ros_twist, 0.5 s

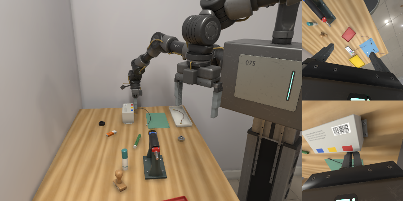R 50 -798 54, 19 21 -96, -62 -74 -28, 7. L 451 -75 386, 0 0 -100, 0 100 0, 110. Base. Camera 963 261 635, -66 -66 -36, -71 71 0

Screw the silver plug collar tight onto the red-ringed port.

right_twist: {linear: {x: 0.003, y: 0.006, z: 0.001}, angular: {x: -0.68, y: 0.57, z: -0.01}}
right_gripper: {position: 0.019}
left_twist: {linear: {x: 0.000, y: 0.000, z: 0.000}, angular: {x: 0.00, y: 0.00, z: 0.00}}
left_gripper: {position: 0.110}
cmd_vel: {linear: {x: 0.000, y: 0.000}, angular: {z: 0.000}}
